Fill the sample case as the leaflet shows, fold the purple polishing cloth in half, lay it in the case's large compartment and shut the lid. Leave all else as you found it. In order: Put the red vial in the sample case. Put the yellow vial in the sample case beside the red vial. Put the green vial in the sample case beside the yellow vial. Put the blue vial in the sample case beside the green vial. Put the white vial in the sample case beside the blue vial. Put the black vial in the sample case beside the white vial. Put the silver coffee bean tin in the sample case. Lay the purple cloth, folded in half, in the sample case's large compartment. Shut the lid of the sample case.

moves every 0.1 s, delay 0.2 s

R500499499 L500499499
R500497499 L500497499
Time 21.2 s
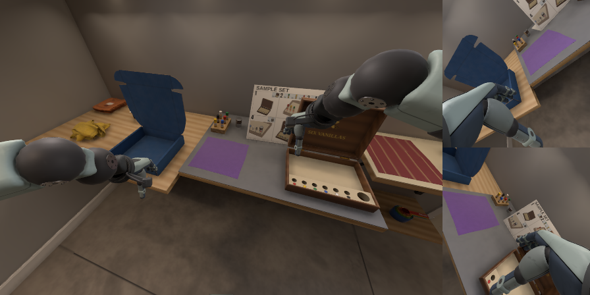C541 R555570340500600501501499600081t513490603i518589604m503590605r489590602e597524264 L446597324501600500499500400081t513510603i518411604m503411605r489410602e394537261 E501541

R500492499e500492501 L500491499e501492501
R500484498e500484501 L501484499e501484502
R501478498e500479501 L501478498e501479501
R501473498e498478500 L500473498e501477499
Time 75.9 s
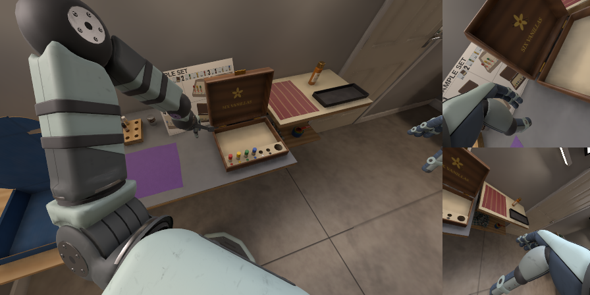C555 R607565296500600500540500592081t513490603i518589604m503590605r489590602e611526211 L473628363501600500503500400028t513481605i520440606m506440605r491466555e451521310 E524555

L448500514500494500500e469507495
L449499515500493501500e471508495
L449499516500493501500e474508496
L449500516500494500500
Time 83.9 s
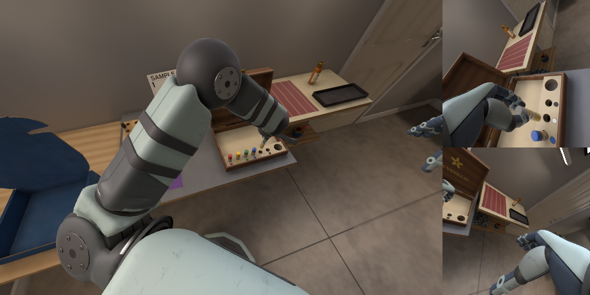C555 R607565296500600500540500592081t513490603i518589604m503590605r489590602e610526211 L550628351499600500471500404011t512474605i520452606m505450605r491465547e497530301 E524555

L498504499
hold
hold
hold
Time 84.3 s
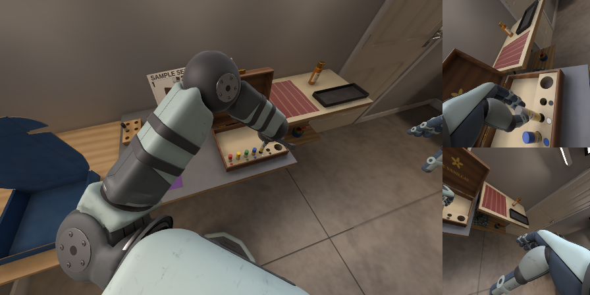C555 R607565296500600500540500592081t513490603i518589604m503590605r489590602e610526211 L550633351500600500471500404011t512474605i520452606m505450605r491465547e498536305 E524555

hold
L498499501
L497499501
hold
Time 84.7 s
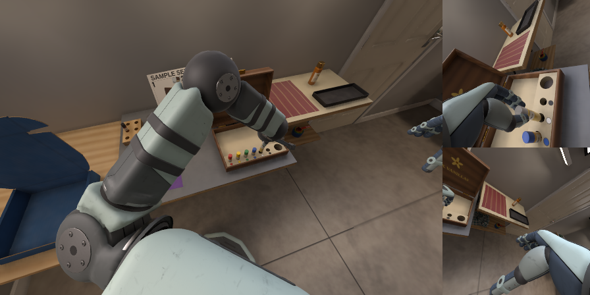C555 R607565296500600500540500592081t513490603i518589604m503590605r489590602e610526211 L550633351500600500471500404011t512474605i520452606m505450605r491465547e498536305 E524555

Lt501487496i498509496m500504498r500499500
hold
hold
L500504499
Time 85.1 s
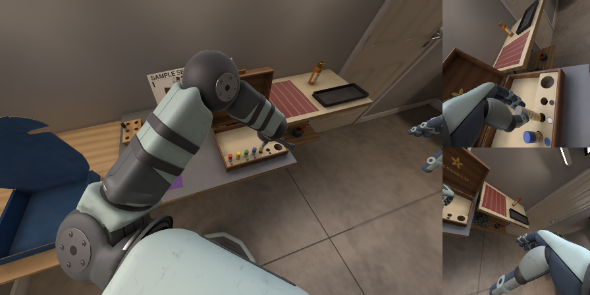C555 R607565296500600500540500592081t513490603i518589604m503590605r489590602e610526211 L550633352500600500471500404010t512474605i520452606m505450605r491464547e498536306 E524555

L501509498
L500510499
L499508499t503486496i498510497m500505498e500509506
hold
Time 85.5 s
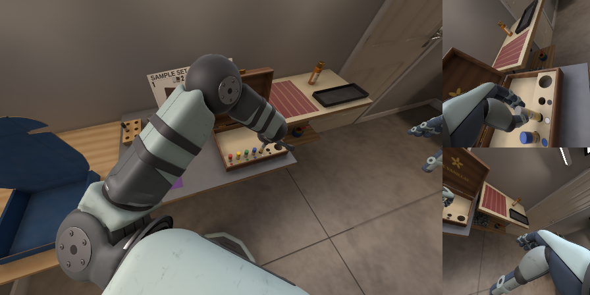C555 R607565296500600500540500592081t513490603i518589604m503590605r489590602e610526211 L550636351500600500471500404010t511474605i520452605m505450605r491464547e499538306 E524555

L498501499
Lt503485495
Lm499506498
Li498511496
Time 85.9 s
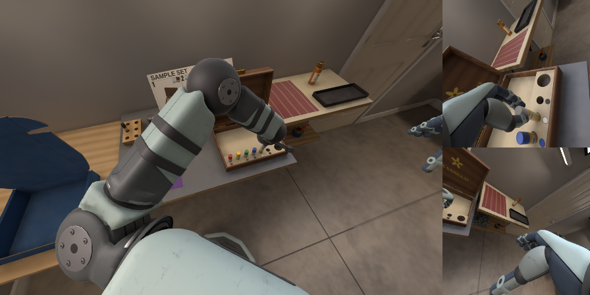C555 R607565296500600500540500592081t513490603i518589604m503590605r489590602e610526211 L550637351500600500471500404010t512474605i520452606m506450605r491464547e498539307 E524555

hold
L499502500t501492498i499506498m500503499
L499507500t500499500i500499500m501500500
L498511499t500501500m501499500
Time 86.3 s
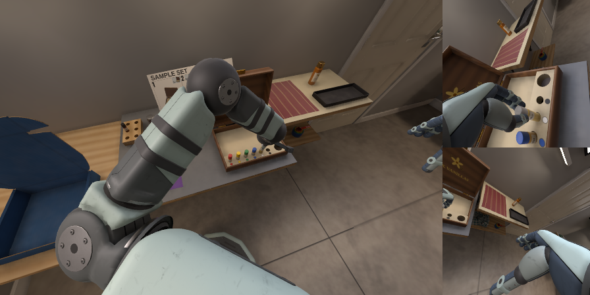C555 R607565296500600500540500592081t513490603i518589604m503590605r489590602e610526211 L550637351500600500471500404010t512474605i520452606m505450606r491464547e499539307 E524555

L498512499i499499500m500499500
L499509499t500501500i499499500m500499500
Lm500498500
Lt500504499i500495499m500495499
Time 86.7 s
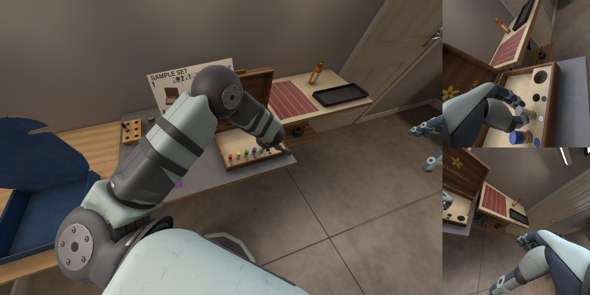C555 R607565296500600500540500592081t513490603i518589604m503590605r489590602e610526211 L550642351500600500471500404014t511476605i520450606m505448606r491464547e500542308 E524555

Lt501507499i500490499m500492499r500501504
Lt501506500m500494500
Lt501502500r500501504
L499489500i500498500r500501504
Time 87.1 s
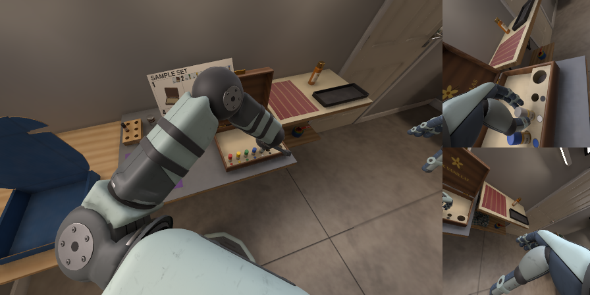C555 R607565296500600500540500592081t513490603i518589604m503590605r489590602e610526211 L550642351500600500471500404025t512480604i520444605m505442605r491464549e500543308 E524555

L498476500r500501504
L488467501500499500500
L474465504500497500500r500501502
L460475507500495500500
